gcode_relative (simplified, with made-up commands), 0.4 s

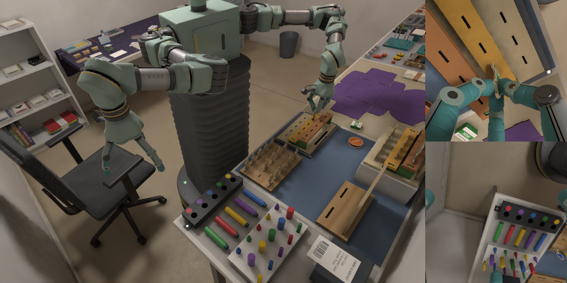R 429 -454 308, 0 0 -100, 0 100 0, 142, tips 0 -82 147, 71 41 147, -71 41 147. L 407 329 97, -5 -2 -100, -97 -22 5, 0, tips 0 10 146, 6 -3 145, -6 -3 145. Base. Camera 947 -486 781, -65 34 -68, 53 84 -9

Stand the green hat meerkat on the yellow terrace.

T2 G91 G1 X-0.3 Y0.1 Z-8.0 A0.0 B0.0 C0.0 S2.2
